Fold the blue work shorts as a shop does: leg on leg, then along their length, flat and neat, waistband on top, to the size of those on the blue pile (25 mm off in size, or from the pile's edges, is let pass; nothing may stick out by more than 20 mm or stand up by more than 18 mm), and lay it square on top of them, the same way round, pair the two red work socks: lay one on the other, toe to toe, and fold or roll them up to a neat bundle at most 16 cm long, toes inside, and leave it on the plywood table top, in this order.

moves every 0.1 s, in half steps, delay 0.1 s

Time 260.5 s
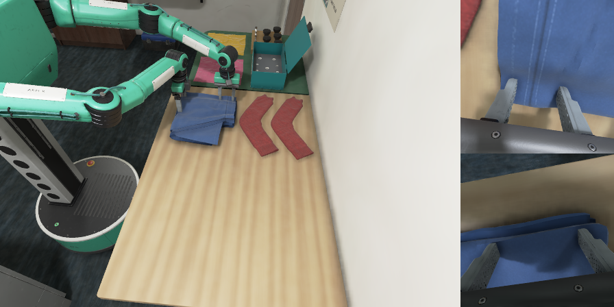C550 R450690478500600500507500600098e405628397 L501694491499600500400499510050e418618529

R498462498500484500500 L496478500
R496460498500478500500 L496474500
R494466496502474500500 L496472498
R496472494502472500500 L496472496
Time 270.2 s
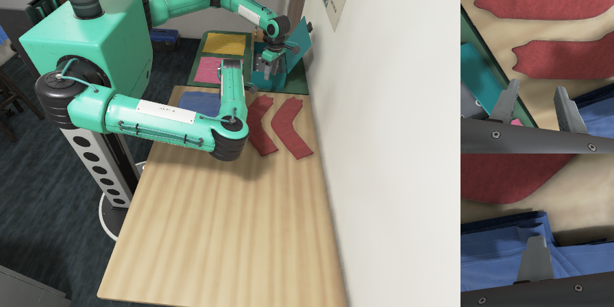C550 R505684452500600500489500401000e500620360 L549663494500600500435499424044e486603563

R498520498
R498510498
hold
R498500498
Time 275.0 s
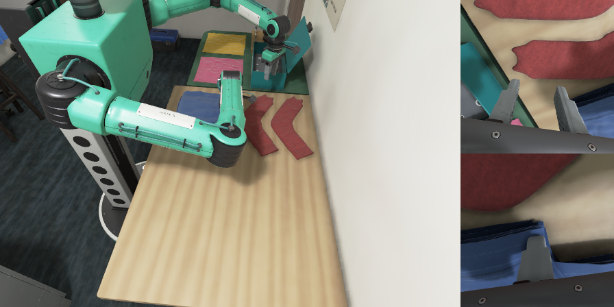C550 R505693450500600500490500400000e498624358 L549663494500600499435499424044e486603563

hold
R498504496
R498504494
hold
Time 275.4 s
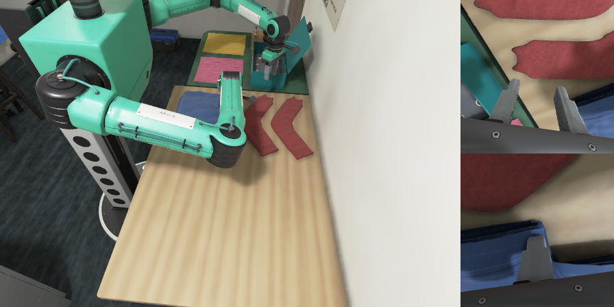C550 R504693449500600500490500400000e498624358 L549663494500600499435499424044e486603563

hold
hold
R498504496
hold
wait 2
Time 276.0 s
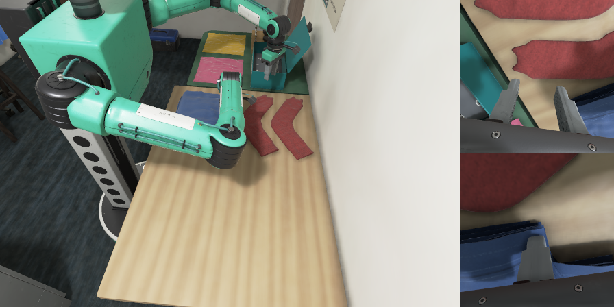C550 R504693449500600500490500400000e498625357 L549663494500600499435499424044e486603563

hold
R500498498 L498500498
R500494498 L498502498502498498500
R500486496 L498504498
R498476496 L498508498500498500500
R500466496 L498512498500498500500
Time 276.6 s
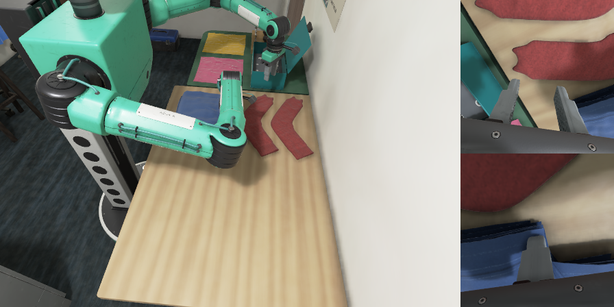C550 R505692449500600500490500400000e498624357 L549664494500600500435500424044e486603563

R504462496500498498510 L498516498500496500500
R510460490500494498500 L498516498500496500500
R515462483500490500517 L498516498500496500500
R523464477500488500500 L498516498500496500500
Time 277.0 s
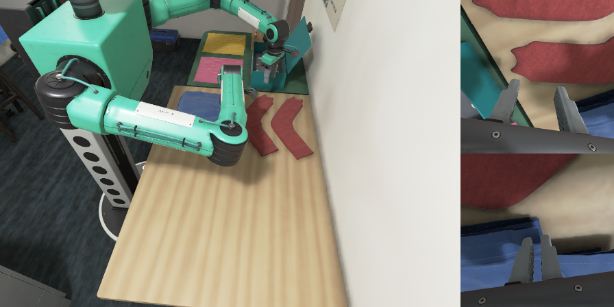C550 R506685448501600500492500400010e499620356 L549668494500600500437500422044e487605563

R529470473500484500506 L498518498500496500500
R531480473500484500500 L498518500
R529490473500486500505 L500518500500496500500
R529496473500486500500 L500518500
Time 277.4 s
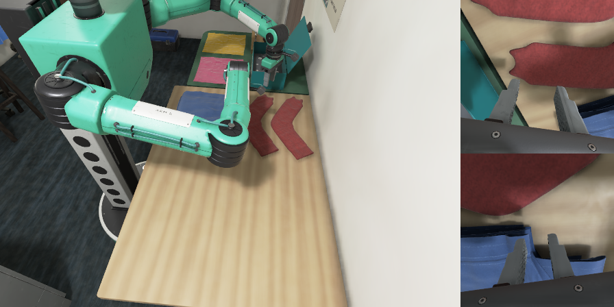C550 R512679443500600500503500400027e499615351 L549672494500600500439500421044e487607563

R531498473500486500504 L498516498500496498500
R535500472500486500500 L496516498
R535502470500486498503 L498518500500498500500
R537504470500486498500 L498518500500498500500
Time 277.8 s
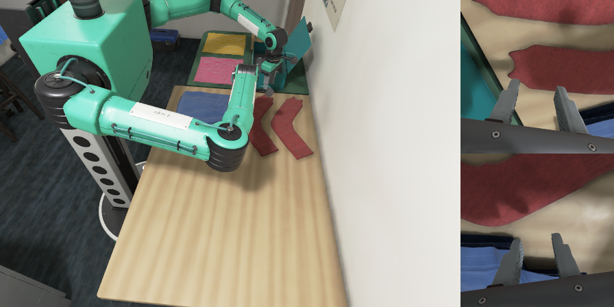C550 R518679437500600500513500401036e499614347 L549676494500600500441500419044e486609563

R537504470500488500503 L498518498500498500500
R537504470500488500500 L498518498500496500500
R537504470500488500500 L498518498
R535504470500488498500 L498516500
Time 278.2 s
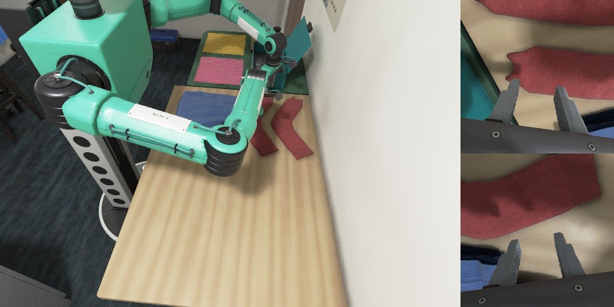C550 R527680431500600500522500403042e498614344 L549681494500600500443500418044e487611562

R533506472500488498500 L498516500500498500500
R531508475500490500500 L498518498e506502494
R529508477500492500503 L498518498502498500500
R527512477500492500500 L498516498502498500500
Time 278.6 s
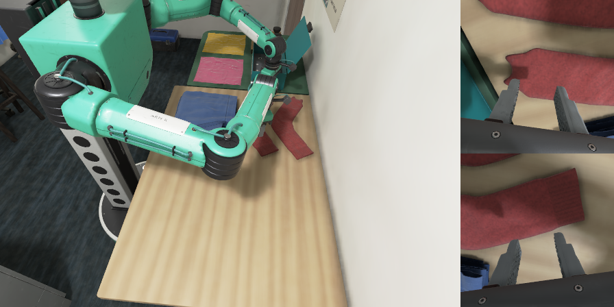C550 R534682426500600500530500405042e497614341 L549685495500600500444500417044e487612562

R523516479500492500500 L498516498500498500500
R519524481500494498500 L498518500500498498500
R517530483500494498500 L498518500500498498500
R513532485 L498514500500498500500
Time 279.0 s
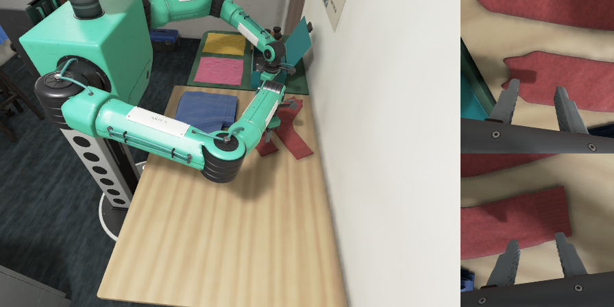C550 R539685422500600500535500407045e496615340 L549689495500600500445500416044e487613562

R510528490500498500500 L498510498
R506518494 L498506498
R502510496502498500500 L498502498
hold
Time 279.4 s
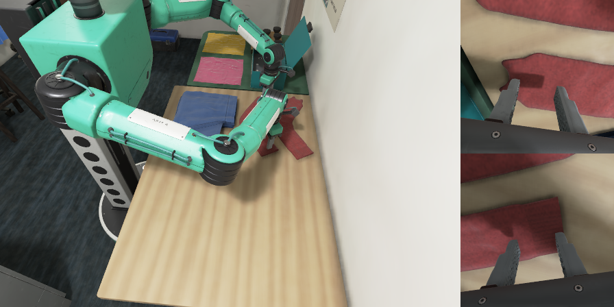C550 R542691419500600500537500407045e496618340 L549692495500600500446500416044e487614561

hold
hold
R500500500 L498502498
R498506500 L498508498
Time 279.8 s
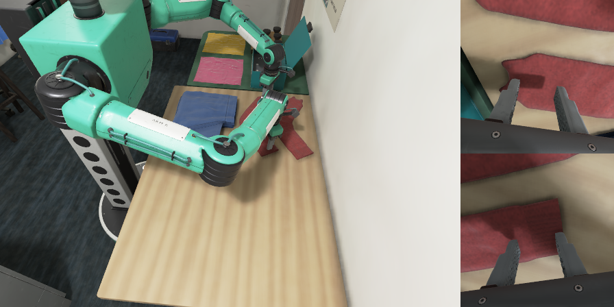C550 R542692419500600500538500408045e496619340 L550692495500600500446500416044e487614561

R498514500 L496514498
R496518500 L496518500
R496516502 L496518500
R496514502498500498500 L498514500
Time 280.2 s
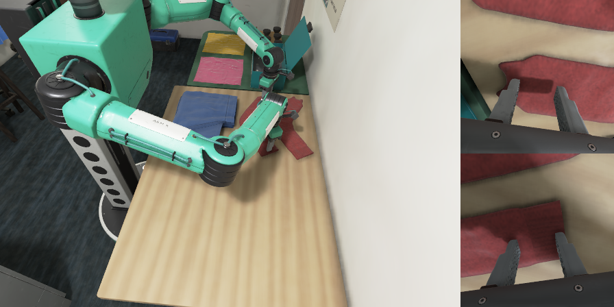C550 R542695420500600500538500408045e496620341 L549696495500600500446500416044e487616561

R498510500 L498510498
R498508498 L498508498
R498506498 L498506498
R498504498 L498504498
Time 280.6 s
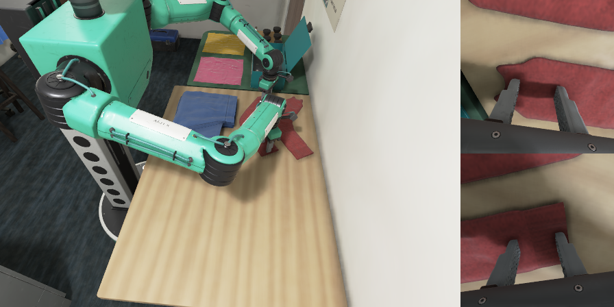C550 R542698420501600499538499408045e496621342 L549698495500600500446500416044e487617560

R498504498500500500497 L498504498
R498506498 L498504500
L498504500
L498504498
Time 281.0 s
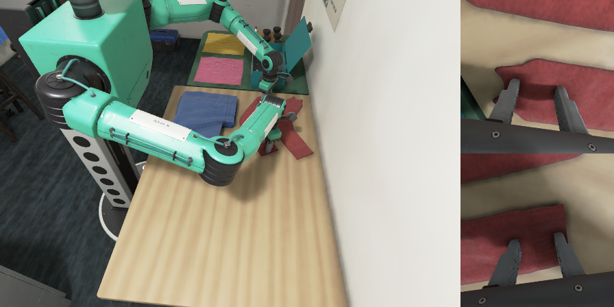C550 R542698420501600499538499408042e496622342 L549699495500600500446500416044e487618560

L498506498
hold
R498504498500500500503 L498504498
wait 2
R498504498502500502497
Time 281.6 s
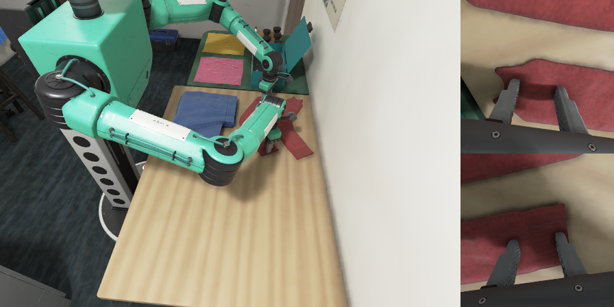C550 R542698420501600499538499408045e496622342 L549700495500600500446500416044e487618560

hold
R498504496500500500500
hold
R498506498
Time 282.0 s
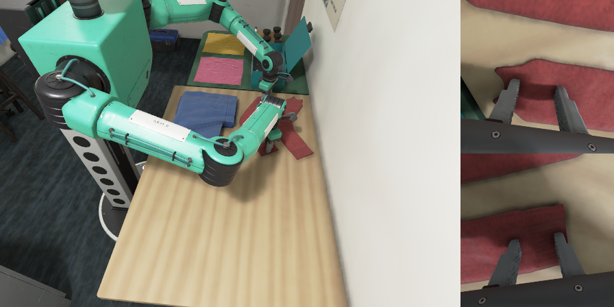C550 R542698420501600500538499408042e496622342 L549700495500600500446500416044e487618560

hold
hold
R498504498500500500503
hold
R498504498500500500497
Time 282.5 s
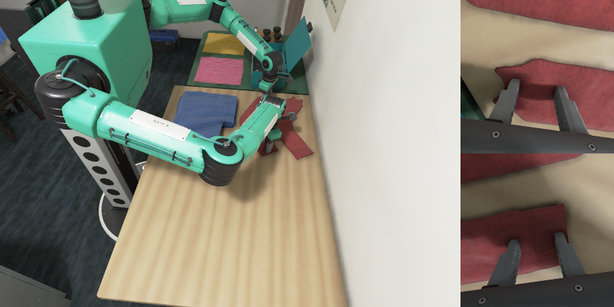C550 R542698420501600499538499408045e496622342 L549700495500600500446500416044e487618560

hold
R498506498500500500496 L498504498500498500493
R496504500 L496502496
R496504502500502502493 L496504494500500500490
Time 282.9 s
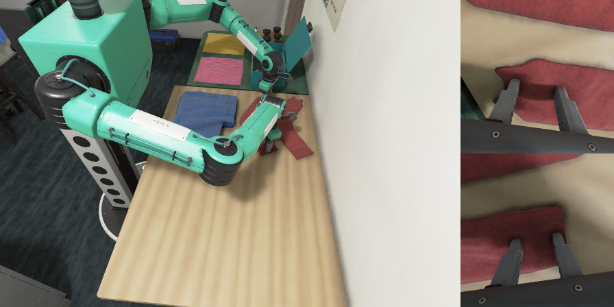C550 R542698420501600499538499408038e496622342 L549700495500600500446500416040e487618560

R494506504 L494504492500502500496
R494504504500500500496 L494504494500500500497
R494504506 L494504492
R494504504502500500494 L494504494500500500494
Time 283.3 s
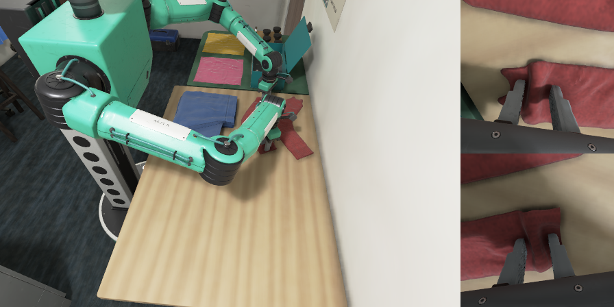C550 R542698421501600499538499407027e496622343 L548700494500600500446500416028e487618560

R494504504 L494504492
R494506504500500500496 L494504494502500500496
R494504506 L494504492
R494504506500500502494 L494504494500500500494
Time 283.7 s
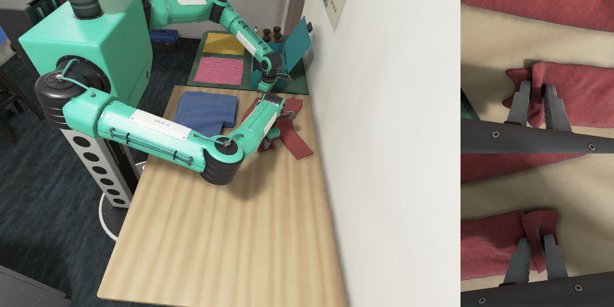C550 R541698422501600499538499407018e496622343 L548700493500600500447500415018e488618560

R494504506 L494504492
R494504506502500500494 L494504492500500500494
R492506506502498500494 L492504490500502500494
R494506504 L492504492
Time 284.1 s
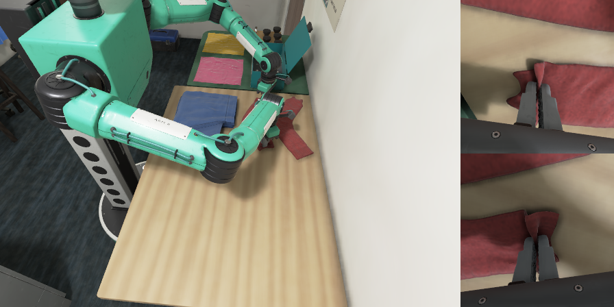C550 R541698423501600500538499407004e496622344 L547699492501600500447500415004e488619559

R494504504 L494506494
hold
L496504498
hold
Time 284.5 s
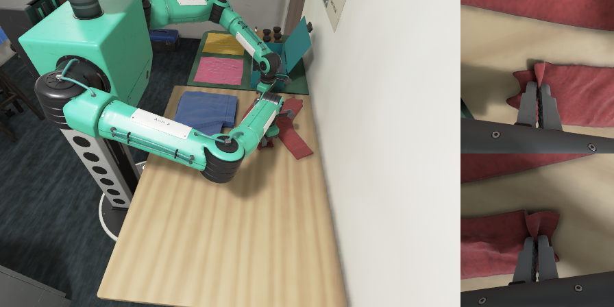C550 R540698424501600500538500408004e496622345 L547699491501600500446500416004e488619559

R498506498
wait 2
R498502498 L498502496500500502500
R498500500500502502500 L498498496
R502492500 L500492498502500502500
R504484498 L502484498
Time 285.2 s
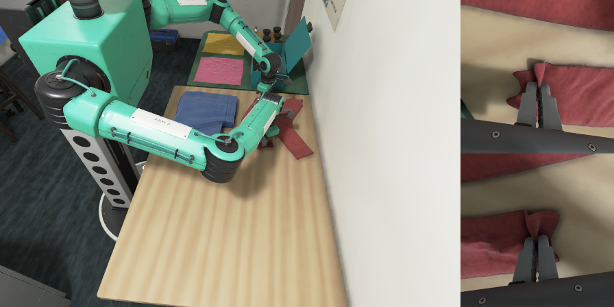C550 R541698424500600500538500407004e496622345 L547699491500600500446500416004e488619559

R508478498 L508476496
R512474497 L512472495
R516472497 L516472495
R520472497 L520472495
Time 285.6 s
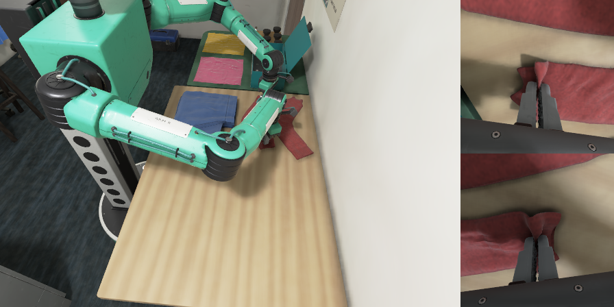C550 R543694424500600500538500407004e497620345 L549695491500600501446500416004e489617558

R522476499 L522476495
R524480499 L524478497
R524484497 L524482495
R526484497 L526484495
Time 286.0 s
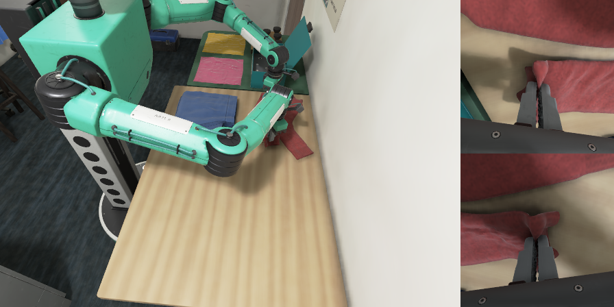C550 R547690424499600500538500407004e498618347 L553691490499600500446500416004e491616556

R528486497 L528486495
R530486497 L530486495
R532488497 L530488495
R532490497 L532488495e519492475
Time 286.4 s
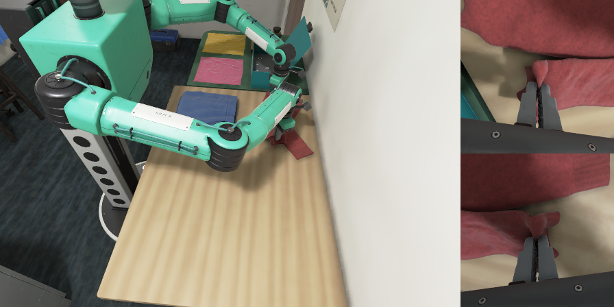C550 R555687424499600500538500407004e499616351 L561688489499600500446500416004e495615552

R530492497 L532490495
R528494495500500498500 L530494495
R528498497 L528500495
R528504497 L528502495
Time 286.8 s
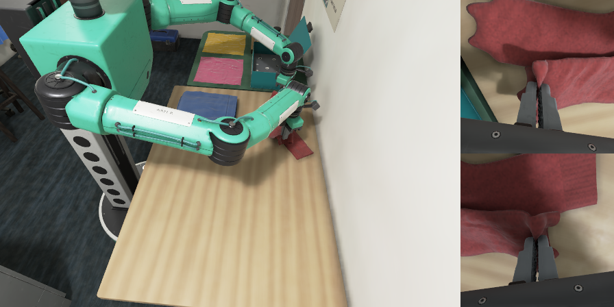C550 R561685423500600500538500407004e500616355 L567687488499600500446500416004e498614547

R528510497 L528508497
R528512497 L528512497
R528514495 L528514497
R526516495 L526516495
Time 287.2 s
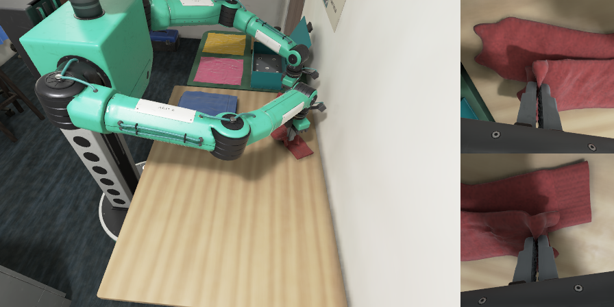C550 R567687423500600500538500407004e500617359 L573689488499600500446500416004e500615543

R524518495 L524516495
R522520497 L522518495500500498500
R518520497 L520518497
R514522497 L516522497
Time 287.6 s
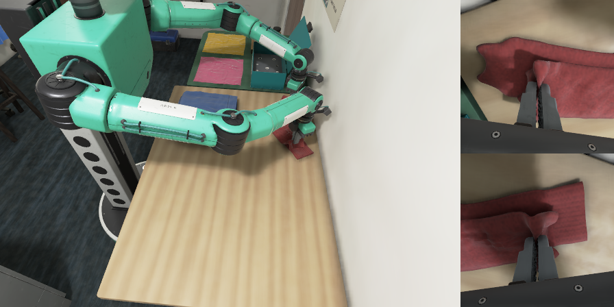C550 R573691422500600500538500407004e500619365 L579693487499600500446500416004e502618538

R512520497 L512520497
R508516498 L508516498
R504510498 L506508498
R500506496 L502506498
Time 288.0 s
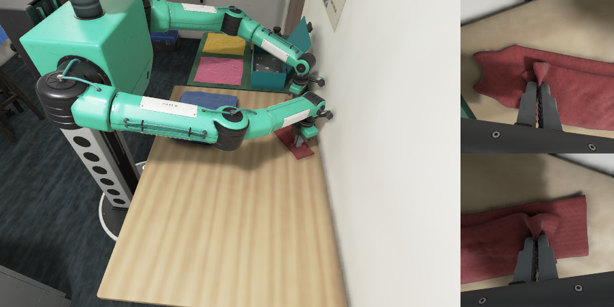C550 R576696422500600500538500407004e500621371 L582697486500600500446500416004e504620534

hold
R498500498
hold
hold
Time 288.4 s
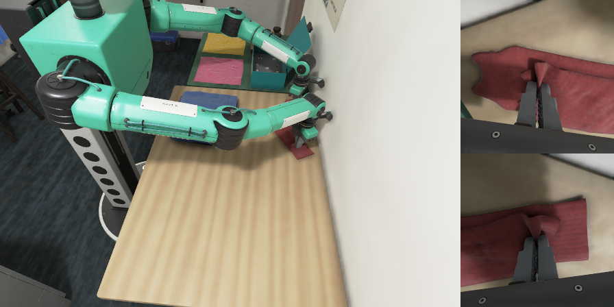C550 R577697422500600500538500407004e500622372 L582698486500600500446500416004e504621533

R496498498 L498494500
L498492498
R496494498 L498486498
R498492498 L500482498
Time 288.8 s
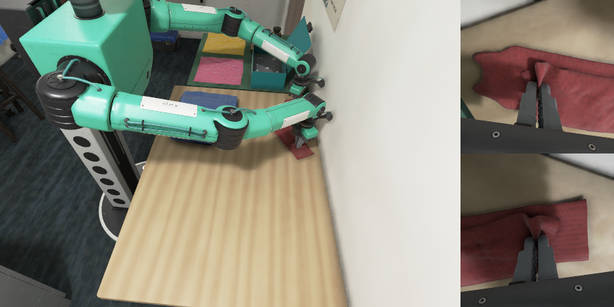C550 R576697422500600500538500407004e500622371 L582698486500600500446500416004e504620533

R498492498 L502478500
R498492498500502500500 L502476502e508484492
R498492498 L506478506e506486492
R498492498500502500500 L510480508
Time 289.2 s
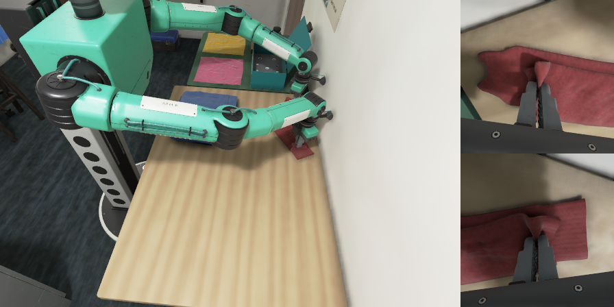C550 R577696422500600500537500407004e500621371 L583694487500600500446500416004e504618534

R500492496500502500500 L515486511
R502492494500504500500 L519486513
R500496494 L512494509
L504502502
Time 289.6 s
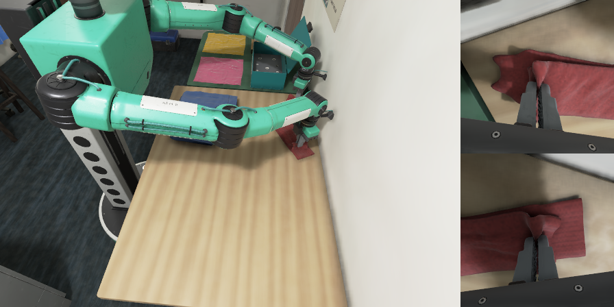C550 R577695421500600500535500407004e500621372 L586691489500600500446500416004e505617532

R496502498 L496514496
R496504500 L494522492
R494506502 L491522488
R494506502 L489516486
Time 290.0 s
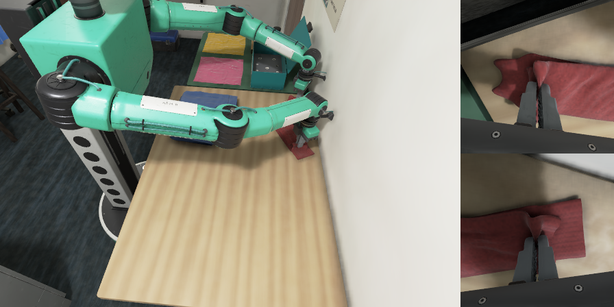C550 R577696421500600500535500406004e500621372 L587694489500600500446500416004e505619531

R496506500 L489512486
R496504498 L492508490
L494506494
L496504496
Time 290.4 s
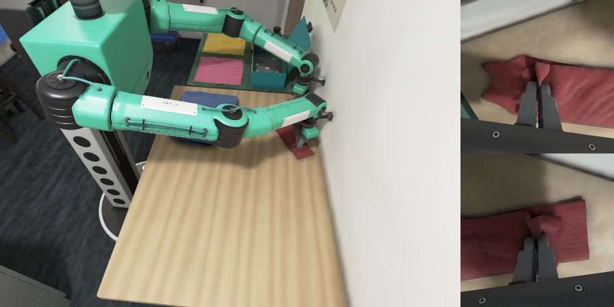C550 R577697422500600500535500406004e500622373 L585698487500600500446500416004e505620531

hold
R498498496500500500512 L498498500498500500512
R500500492 L500498504
R499500488500500500516 L504498508500500500512
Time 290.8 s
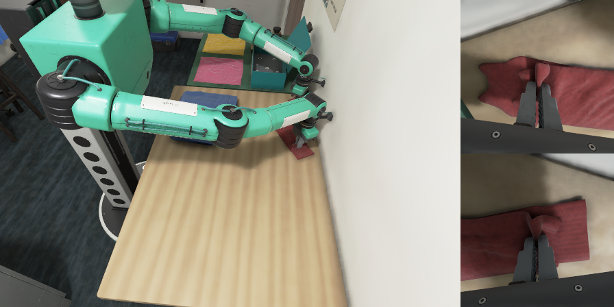C550 R577697422500600500535500406010e500622373 L585698487500600500446500416014e505621531

R501498486 L504498510
R501498486500500500510 L504496508500500500510
R501498486 L504496508
R501498488500500500510 L504498508500500500510
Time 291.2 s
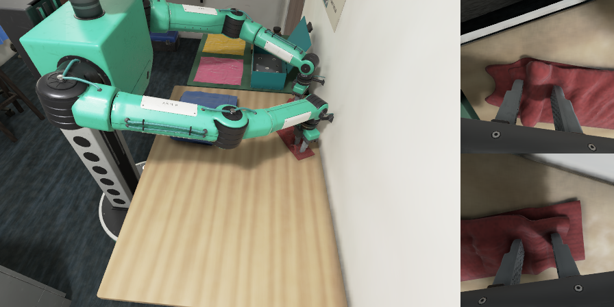C550 R578697420499600500535500406036e500622373 L587698489500600500446499416036e505621530

R501498486 L502498508
R501498488500500498506 L502498508502500500506
R499498488 L502496508
R500498492 L502496504
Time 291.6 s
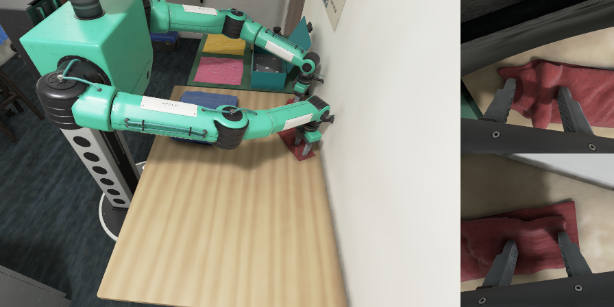C550 R579697417500600499535500406051e500622372 L588698491499600500446500416052e505621530

hold
R498498496 L498498500
hold
hold
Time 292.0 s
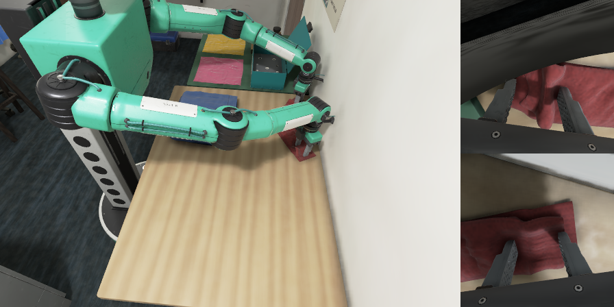C550 R580697416500600499535499406051e500622371 L588698492499600500446500416052e506621529

hold
R496492498502500500500 L498496498498500500500
R496480498 L498496498498500498497
R494462496 L496498496496500498500
R492448494 L494498496496500500500
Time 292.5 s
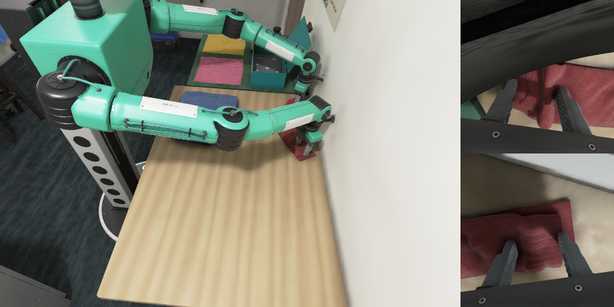C550 R579695416500600500535500406051e500621370 L589698491500600499446499416049e505621530

R488440491 L496496496496500500500
R481442483500502500500 L496496496496500500496
R468444467500506500500 L496498496494500500500
R456448452500508502500 L496498496494500500500
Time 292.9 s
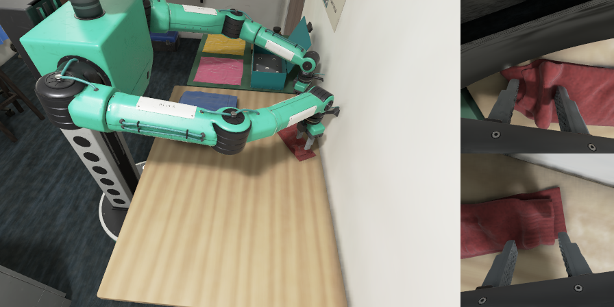C550 R577683414500600500534500406051e501615362 L588698491499600495446496416045e505622531

R445454440502510502500 L496496496
R437458431502512500500 L496496496498500498500
R433464427500512500500 L496496498
R435466427500512502500
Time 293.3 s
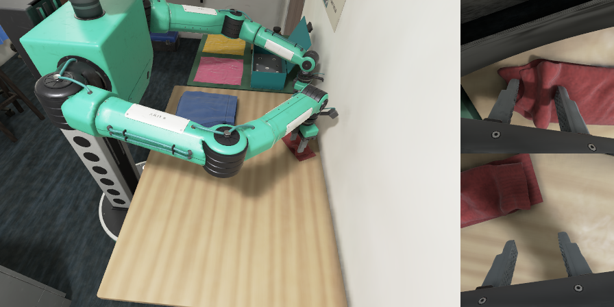C550 R565674401501600500527500404051e497610341 L588698490500600493446494416045e504622532

R437472431500512502500
R441474435500512502500
R443476437500512502500
R443474437500512502500
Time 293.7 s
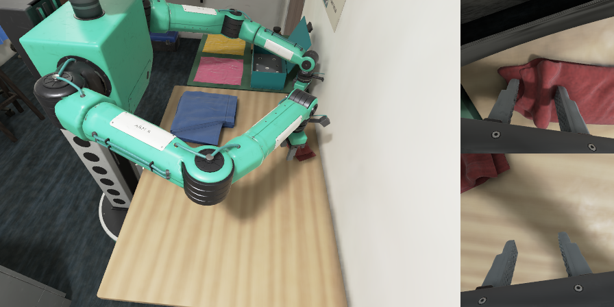C550 R552669388500600500518500402051e490606321 L588698490500600493446494416045e504622532

R443476437500512500500
R443478437500512500500
R441480435500512502500
R441480437500514502500
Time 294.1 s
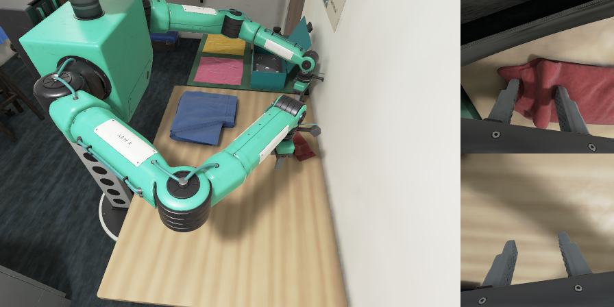C550 R541664374500600500510500400051e479604306 L588698490500600493446494416045e504622532

R441480435500514500500
R441482435500514500500
R441486435500514502500
R443490439500512502500
